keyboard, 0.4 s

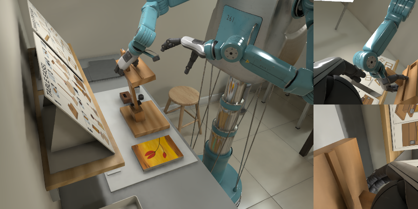R -101 548 996, 3 73 69, -84 39 -38, 52, tips 14 14 124, 22 82 125, 5 80 126. L 92 404 821, -50 82 28, 71 57 -41, 96, tips 15 12 123, 21 -106 124, 4 -106 125. Camera 895, 3 60 80, 100 -5 0

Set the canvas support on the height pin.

R> d16 f96 w8 x15
